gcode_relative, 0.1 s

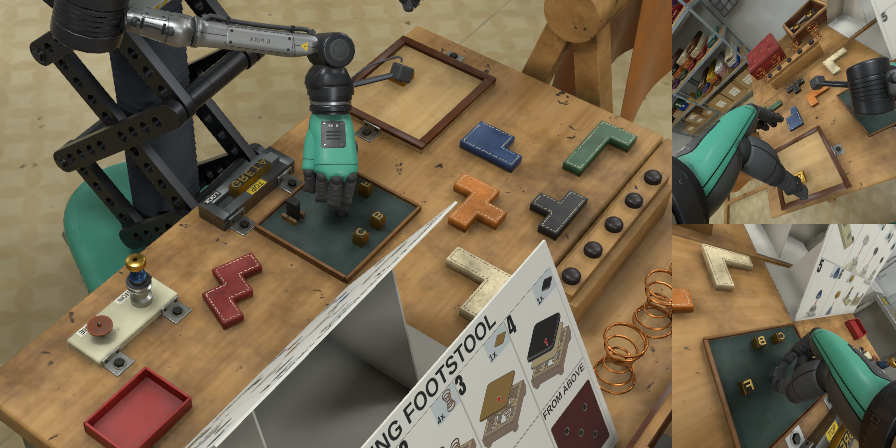R 586 -267 30, 0 0 -100, 59 -80 0, 4, tips 15 32 124, 16 59 125, 6 44 71, -10 40 63, -21 39 57. L 495 -47 240, 0 0 -100, -100 0 0, 96, tips 15 12 123, 21 -106 124, 4 -106 125, -13 -107 122, -28 -104 102. Camera 1206 -1244 1175, -38 59 -72, 83 56 2

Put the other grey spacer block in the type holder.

T1 G91 G1 X0.0 Y0.0 Z6.1 A0.0 B0.0 C0.0 S0.0
T1 M100 (ring) 0.1 -0.3 -0.9
T1 M100 (little) -0.6 -1.3 -0.9
